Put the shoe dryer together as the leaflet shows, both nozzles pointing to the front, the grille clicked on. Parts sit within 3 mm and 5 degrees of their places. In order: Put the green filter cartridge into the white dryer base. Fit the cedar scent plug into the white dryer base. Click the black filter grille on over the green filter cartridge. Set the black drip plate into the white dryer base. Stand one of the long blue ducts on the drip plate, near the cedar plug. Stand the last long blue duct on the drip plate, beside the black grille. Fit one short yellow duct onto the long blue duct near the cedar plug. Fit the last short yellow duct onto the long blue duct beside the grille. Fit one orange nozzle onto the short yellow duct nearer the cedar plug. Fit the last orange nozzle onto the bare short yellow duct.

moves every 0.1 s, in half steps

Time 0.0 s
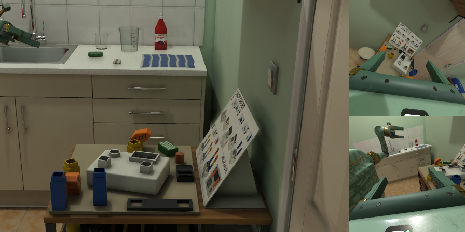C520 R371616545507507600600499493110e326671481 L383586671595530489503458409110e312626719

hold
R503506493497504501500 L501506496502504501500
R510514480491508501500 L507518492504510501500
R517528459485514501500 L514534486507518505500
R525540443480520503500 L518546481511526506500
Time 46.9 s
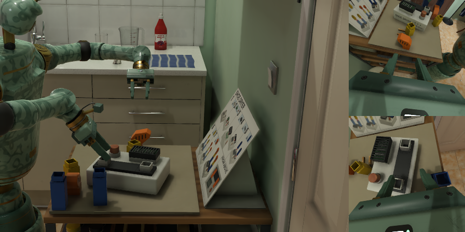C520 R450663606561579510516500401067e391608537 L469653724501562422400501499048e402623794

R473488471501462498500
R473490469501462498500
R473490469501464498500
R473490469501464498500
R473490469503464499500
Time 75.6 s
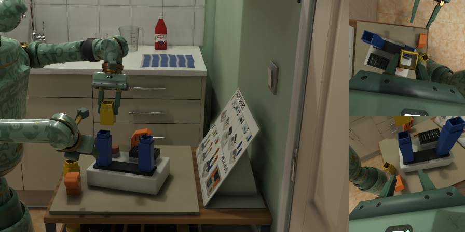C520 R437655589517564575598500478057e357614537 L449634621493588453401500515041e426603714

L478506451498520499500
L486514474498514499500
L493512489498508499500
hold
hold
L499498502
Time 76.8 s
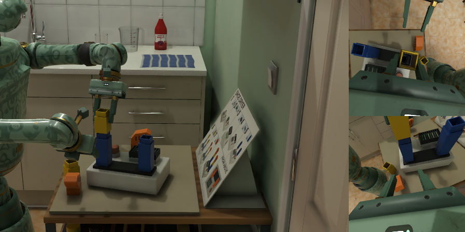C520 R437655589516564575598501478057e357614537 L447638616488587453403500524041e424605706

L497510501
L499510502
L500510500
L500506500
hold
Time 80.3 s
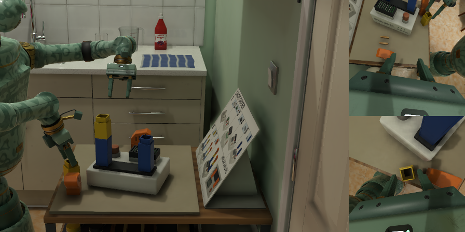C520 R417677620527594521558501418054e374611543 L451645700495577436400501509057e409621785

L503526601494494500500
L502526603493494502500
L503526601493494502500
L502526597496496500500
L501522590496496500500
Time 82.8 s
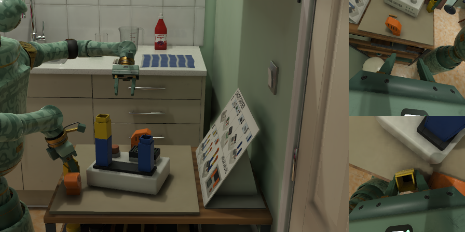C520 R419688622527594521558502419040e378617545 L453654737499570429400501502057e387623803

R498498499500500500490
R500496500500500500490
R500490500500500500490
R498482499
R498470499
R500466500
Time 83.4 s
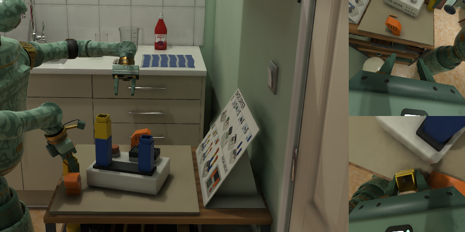C520 R419684621527594521558501419040e377616545 L453654737499570429400501502057e387623803

R499478502
R500492500
hold
hold
R497476501500504500500e500484500
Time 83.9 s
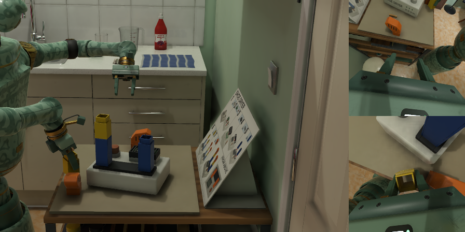C520 R419681621527594521558501419040e377614545 L453654737499570429400501502057e387623803

R497452501500508500500e499470502
R499424502498512499500
R500406500500516500500
R498394499500520500500
R501392498500520500500
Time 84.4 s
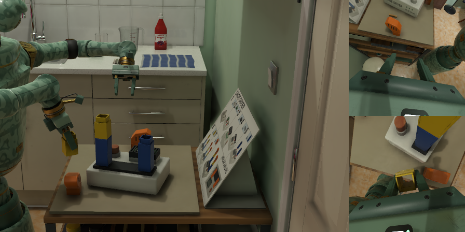C520 R419660621530594517547501412040e376604545 L453654737499570429400501502057e387623803

R501392498499520502500
R503392499499520502500e496442511
R511390498500520500500
R523394496500520500500
R542404490500520500500
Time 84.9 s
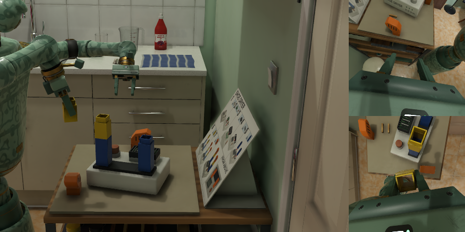C520 R422631620532594510530501404040e375589549 L453654737499570429400501502057e387623803

R562416487498520499500
R580436485498518499500
R592452481499518497500
R600470478501520498500
R605486477501520498500
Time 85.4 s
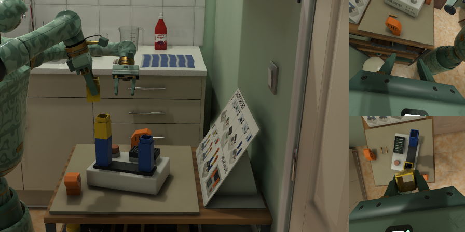C520 R444615616532594504512500401040e383581558 L453654737499570429400501502057e387623803

R608498479499520497500
R608504479499520497500
R608510479499520497500
R604522479499520497500
R591544480497520497500
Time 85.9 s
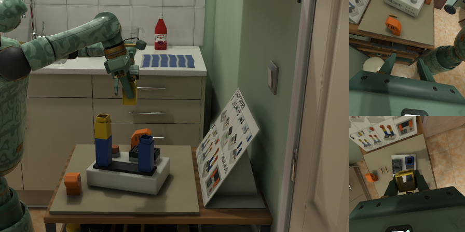C520 R473616610533595498493500400040e396582572 L453654737499570429400501502057e387623803

R570566484497520497500
R540582489499518497500
R514588492501516498500
R501574496501514498500
R498550499500510500500
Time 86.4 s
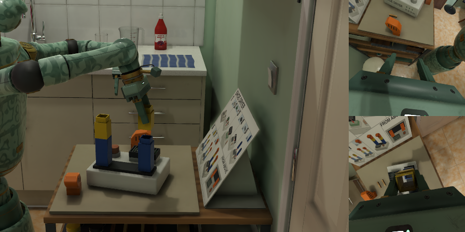C520 R483636607533594492477500403040e403592575 L453654737499570429400501502057e387623803

R497526501
hold
hold
hold
R498504499
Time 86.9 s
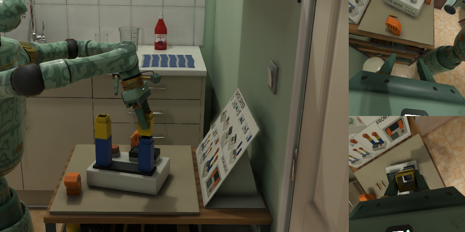C520 R483640607533594492475500403040e403593575 L453654737499570429400501502057e387623803

R498510499499500497500
R498510499
R498508499500500500500
R500508500
R500510500
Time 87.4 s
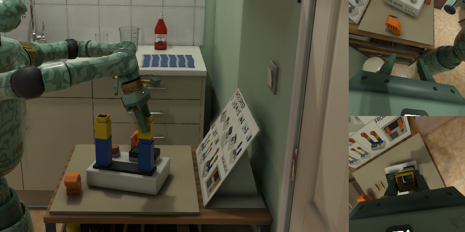C520 R483643607533594491475500403040e403595574 L453654737499570429400501502057e387623803

R500510500
R498510499
hold
hold
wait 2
R498502499
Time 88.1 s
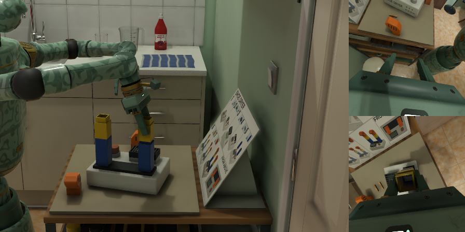C520 R483644607533594491475500403040e403596574 L453654737499570429400501502057e387623803

R497506501
R497508501
R500506500
R500504500
R497502501500500500517
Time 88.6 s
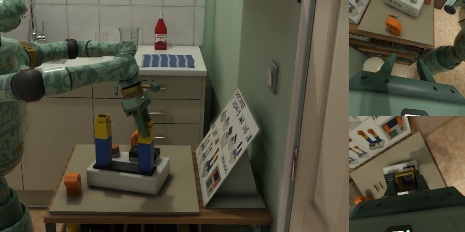C520 R483646607533594491475500403040e404597573 L453654737499570429400501502057e387623803

hold
R498500499
hold
R498496499
R496480500
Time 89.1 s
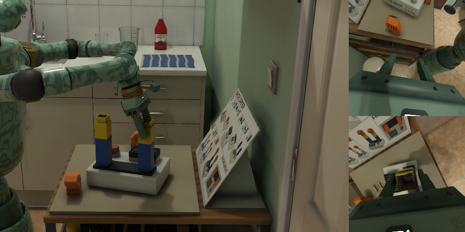C520 R483646607533594491475500403057e403597573 L453654737499570429400500502057e387623803

R493460502
R488440504
R483430504500502500500
R470434501499512497500
R453446500498524495510
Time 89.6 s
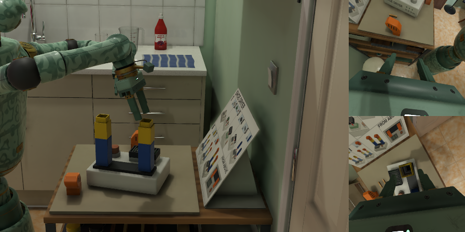C520 R477630608534593489469500405057e401589573 L453654737499570429400500502057e387623803

R439464497498530493500
R430478498498532493500
R427488496496534494500e469472480
R425494495496536494500
R424496497496536494500
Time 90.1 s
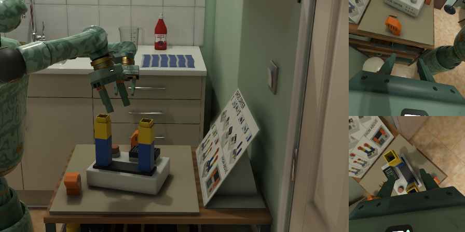C520 R459626607535590475441500419067e392581567 L453654737499570429400500502057e387623803

R422498497495534496500
R423502495495534496500
R423504495495534496500
R424508497493534497500
R424516497493536497500
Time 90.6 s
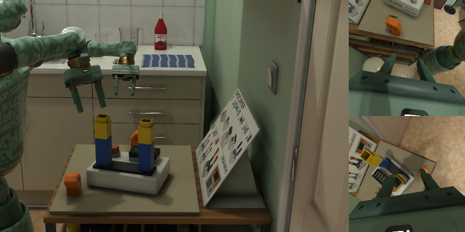C520 R438627606529587460419500441067e387577565 L453654737499570429400501502057e387623803

R429526497493536497500
R434538494494534498500
R452552497494534498500
R469564497492534499500
R484570496492534499500
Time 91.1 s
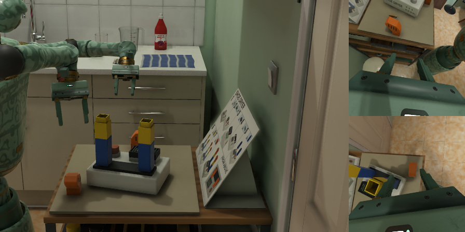C520 R425640605516583447405499470067e390579567 L453654737499570429400501502057e387623803

R491570495494534498500
R495566492494532500500
R495558490494528500500
R495542492496520499500
R495530492498514499500
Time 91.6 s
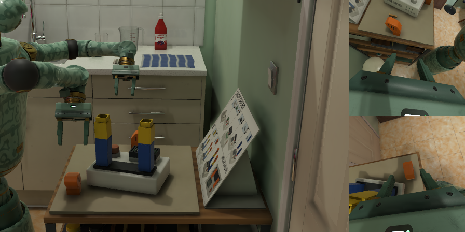C520 R424655603502580440400499495067e399589571 L453654737499570429400501502057e387623803

R498514495
hold
hold
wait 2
R499514497
R500530496
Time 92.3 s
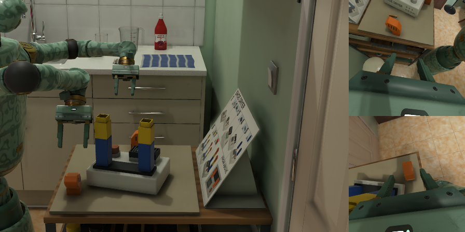C520 R424658602501580440400499497067e400591570 L453654737499570429400501502057e387623803

R500542489
R500546487
R499544487
R499540487
R498532489
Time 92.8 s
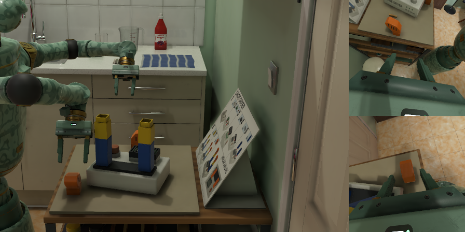C520 R424669599501580440400499497067e401599568 L453654737499570429400501502057e387623803

R499526491
R500520494
R500516494
R500508496
hold
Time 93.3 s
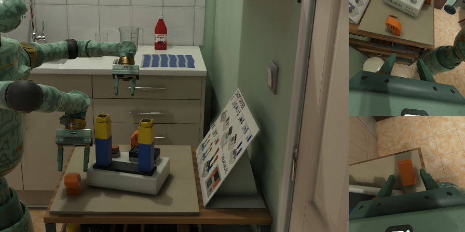C520 R424675597501580440400499497067e401603567 L453654737499570429400501502057e387623803

hold
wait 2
R499508497
R498520493
R500526489
R500526489
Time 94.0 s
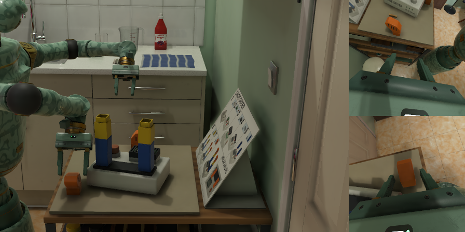C520 R424678596501580440400499497067e401605566 L453654737499570429400501502057e387623803

R499522491
R498518493
R500516494
R500512496
R499506497
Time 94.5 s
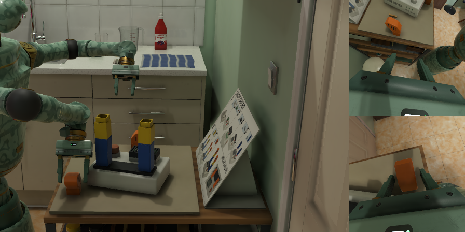C520 R424683594501580440400499497067e400608565 L453654737499570429400501502057e387623803

hold
hold
R498500499500500500460
R498500499500500500460
R499498502500500500460
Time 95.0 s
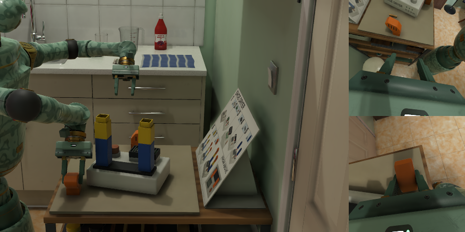C520 R424684594501580440400499497040e400609565 L453654737499570429400501502057e387623803

R499498502500500500460
hold
hold
R498494499
R498486499
R500476500
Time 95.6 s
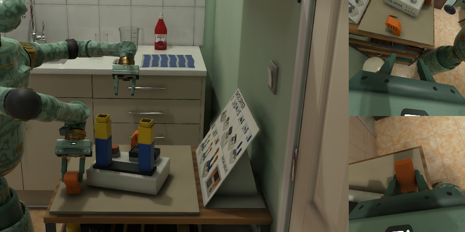C520 R424682594501580440400499497040e400608565 L453654737499570429400501502057e387623803

R500466500
R500470500
R498484499
hold
hold
hold
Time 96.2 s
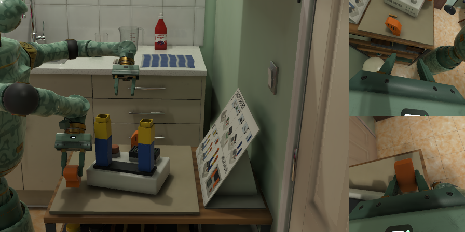C520 R424677594501580440400499497040e399604565 L453654737499570429400500502057e387623803

R501490503500492500500
R503480503500484500500
R503470503500474500500
R504462501500468500500
R504458501500466500500
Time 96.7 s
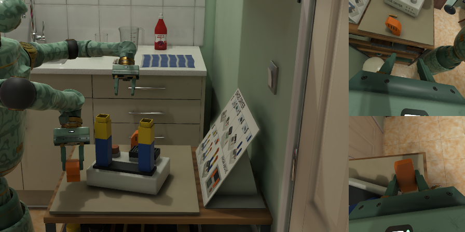C520 R425671595512580442402499479040e397599563 L453654737499570429400500502057e387623803

R504458501500464500500
R504458501500464500500
R504460501500464500500
R504458501500464500500
R504458501498464499500
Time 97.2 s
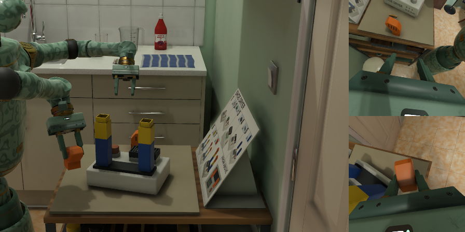C520 R426660595531581449415499447040e389591558 L453654737499570429400500502057e387623803

R505458504498464499500
R505460504500464500500
R503460503500464500500
R503458503500464500500
R502458505500464500500
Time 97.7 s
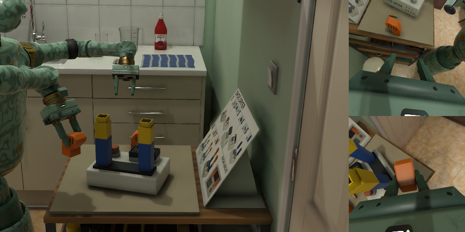C520 R427649596546581463438499421040e377588551 L453654737499570429400501502057e387623803

R504458506500464500500
R505460508500464500500
R505460508500464500500
R507460509501464498500
R508460512501464498500e464504482
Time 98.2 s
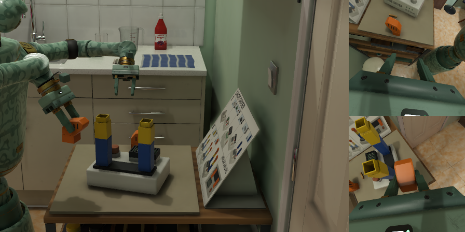C520 R429638599556580481469499405040e366590544 L453654737499570429400501502057e387623803

R510460512500464500500
R511460515500464500500
R513462516500464500500
R513464516500464500500
R515464518502464501500
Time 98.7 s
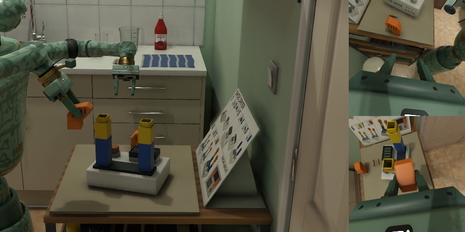C520 R433628603559580501503499400040e360591542 L453654737499570429400500502057e387623803

R516466521502464501500
R518468522501464498500
R519468524501464498500
R519472524500464500500
R519474524500464500500
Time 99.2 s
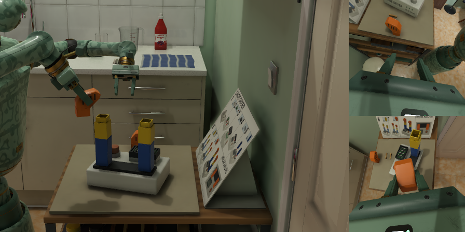C520 R438619609555580522536500407040e362591542 L453654737499570429400501502057e387623803

R521474525501464498500
R521474525501462498500e517490511
R521474525500462500500e522486515
R522474527500464500500
R522478527500464500500
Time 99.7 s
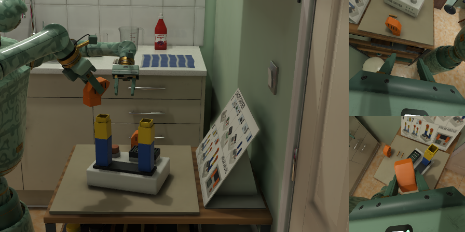C520 R444613616545580539566500425040e368588546 L453654737499570429400501502057e387623803

R521482525501464498500
R519492524501464498500
R516508521500464500500
R506522513500464500500
R498534506500464500500
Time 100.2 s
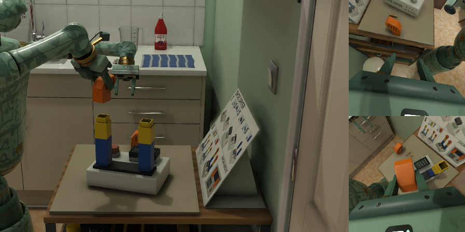C520 R449613622529580552587500451040e377589550 L453654737499570429400501502057e387623803

R494538500500466500500
R494534500500468500500
R495526502500476500500
R497518503500482500500
R497508501
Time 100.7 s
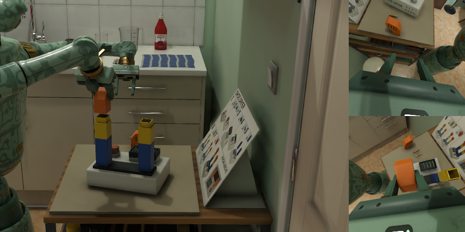C520 R448621622515580558597500475040e380593551 L453654737499570429400501502057e387623803

R498502499
hold
hold
R498504499
R498510499
